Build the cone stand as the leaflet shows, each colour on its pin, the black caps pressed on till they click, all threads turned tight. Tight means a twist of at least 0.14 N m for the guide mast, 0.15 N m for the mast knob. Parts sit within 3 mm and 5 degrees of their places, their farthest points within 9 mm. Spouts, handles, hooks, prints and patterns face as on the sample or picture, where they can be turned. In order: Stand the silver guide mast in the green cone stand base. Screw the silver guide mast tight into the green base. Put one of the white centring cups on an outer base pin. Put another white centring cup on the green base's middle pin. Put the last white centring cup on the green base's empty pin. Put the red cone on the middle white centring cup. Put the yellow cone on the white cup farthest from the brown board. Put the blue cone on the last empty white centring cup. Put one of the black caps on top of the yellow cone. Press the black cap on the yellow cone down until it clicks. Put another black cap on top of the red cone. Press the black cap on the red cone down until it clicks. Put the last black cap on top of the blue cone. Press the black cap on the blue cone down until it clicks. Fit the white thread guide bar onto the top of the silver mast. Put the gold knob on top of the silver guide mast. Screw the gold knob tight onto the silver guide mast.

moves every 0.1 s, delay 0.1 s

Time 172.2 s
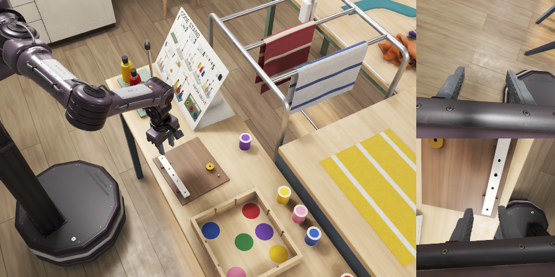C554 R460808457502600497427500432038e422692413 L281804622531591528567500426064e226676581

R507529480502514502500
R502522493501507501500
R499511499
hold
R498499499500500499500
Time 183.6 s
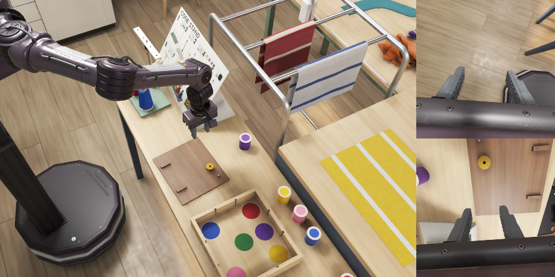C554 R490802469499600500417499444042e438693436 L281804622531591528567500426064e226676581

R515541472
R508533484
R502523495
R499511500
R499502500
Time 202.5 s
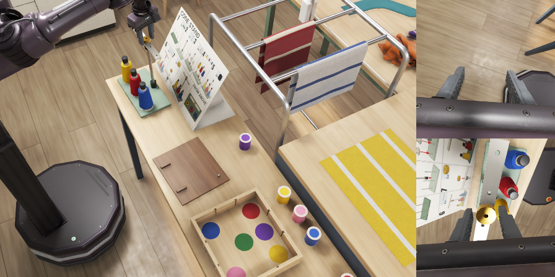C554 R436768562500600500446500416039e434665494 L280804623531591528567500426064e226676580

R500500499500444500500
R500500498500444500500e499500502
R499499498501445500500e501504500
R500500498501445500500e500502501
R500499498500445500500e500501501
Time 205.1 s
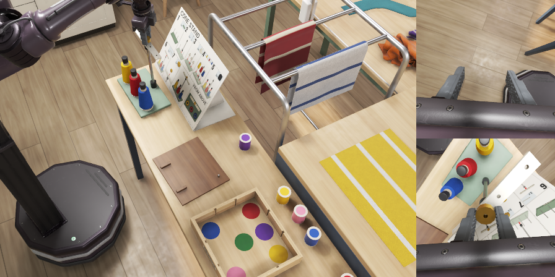C554 R436768562500600500525500597029e432663495 L281804623531591528567500426064e226676580

R499499499500544500500
R500499499500554500500
R500499499501556500500
R500499500501556500500
R500499500500556500500
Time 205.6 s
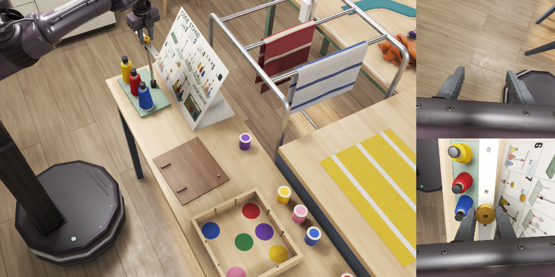C554 R436768562500600500590500543029e436670493 L280804623531591528567500426064e226676580

R500499500500556500500
R500499500501556500500
R500499500501556500500e501504500
R500499500501556500500
R500499500500556500500e499500502
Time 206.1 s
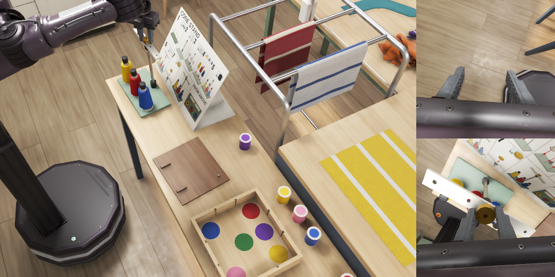C554 R436768562500600500582500443029e437675492 L280804623531591528567500426064e226676581

R501499500500556500500e499499502
R501499499500555499500e499499502
R501499499500555499500e500502501
R501499499500556500500e499499502
R501499499500556500500e499500502
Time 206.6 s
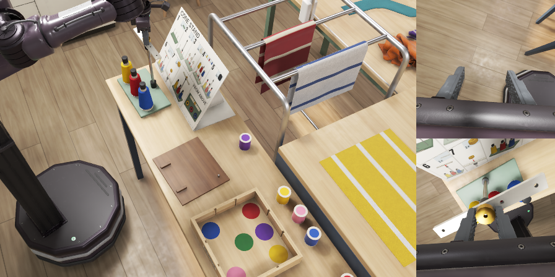C554 R436768562500600500491500400029e437675492 L280804623531591528567500426064e226676581

R501499499500556500500e499499502
R501499499500556500500
R500499499500556500500e499500503
R500499499500556500500e498498504
R500499499500555500500e498498504
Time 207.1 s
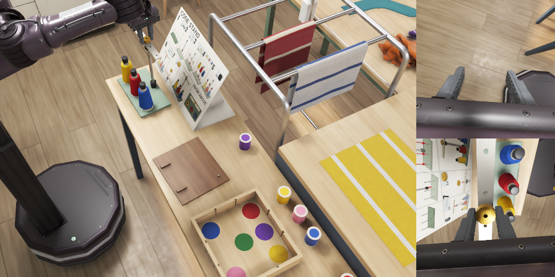C554 R436769562500600500408500460029e437675492 L280804623531591528567500426064e226676581

R500499498500555500500e499501503
R500499498500556500500e499499502
R500499498500556500500
R500499498500555500500e501509502
R500499499500551500500
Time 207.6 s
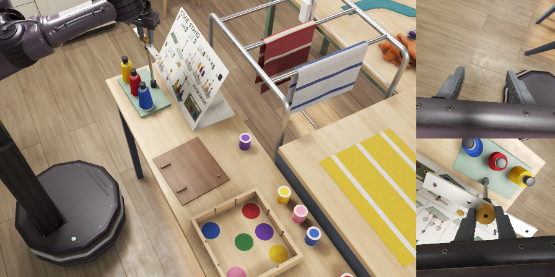C554 R436769562500600500420500560029e438676491 L280804623531591528567500426064e226676580

R500499499500532500500
R499499499500511500500
hold
hold
R500499499500500500510
hold
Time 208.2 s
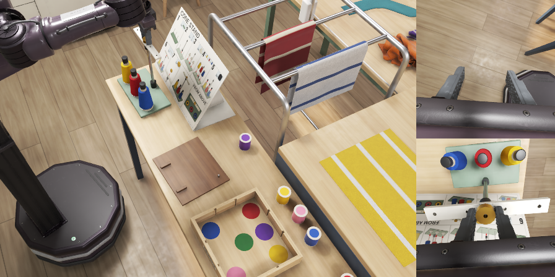C554 R436769562500600500449500586029e438678491 L280804623531591528567500426064e226676580

hold
hold
hold
hold
R500500497500487500500
R499500497500465500500e497491504
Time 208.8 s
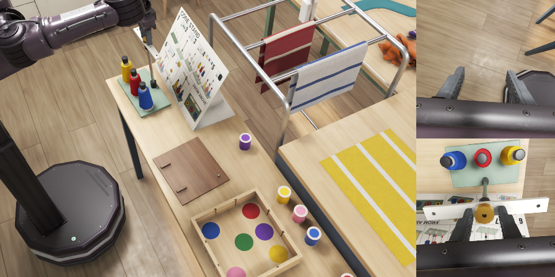C554 R436768562500600500447500585039e438678491 L280804623531591528567500426064e226676580

R499499498500450500500
R500499499500445500500
R500499498500445500500e495488506
R500499498500445500500
R500499498500445500500
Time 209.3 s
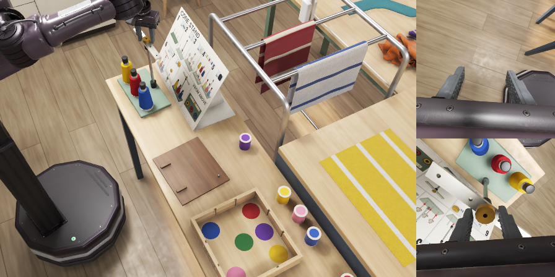C554 R436768562500600500400500505039e436671493 L280804623531591528567500426064e226676580

R500499498500445501500e494487505
R500499498500444500500
R500499499501444500500
R500500499501445500500e497495503
R500499498500445500500e500502502
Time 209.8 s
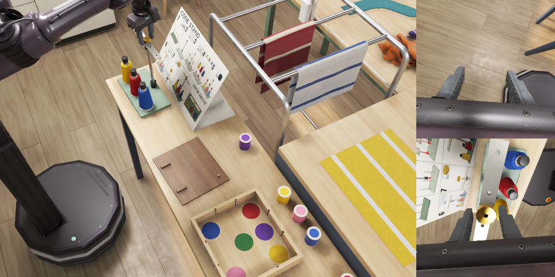C554 R436768562500600500447500415039e434665494 L280804623531591528567500426064e226676580

R499499498500445500500
R500500498500445500500e499500502
R500499499501445500500e500502502
R500500499501445500500e499500502
R500499498500444500500e499501502
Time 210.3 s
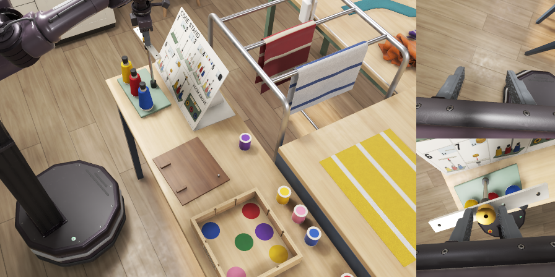C554 R436768562500600500547500412039e433665494 L280804623531591528567500426064e226676580

R499499498500444500500e500502502
R500500498500445500500e500501502
R500500498500445500500e500501501
R500500499500445500500e499501502
R500499499501444500500e500502501
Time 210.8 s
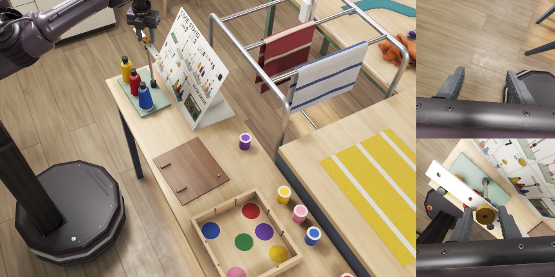C554 R436769562500600499600500498039e434665495 L280804623531591528567500426064e226676580

R500499499501444500500e500501501
R500499498500445500500e498498503
R500499498500445500500e499500503
R499499498500445500500
R500500498500457500479
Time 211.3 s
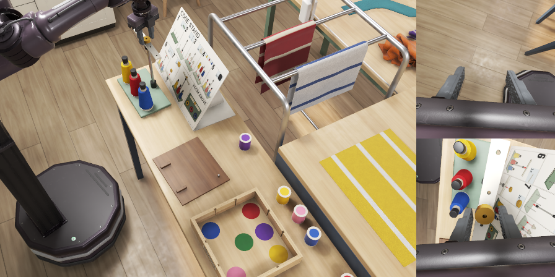C554 R436768562500600500551500586039e433664495 L280804623531591528567500426064e226676581

R500499498500479500500
hold
R500500498
hold
hold
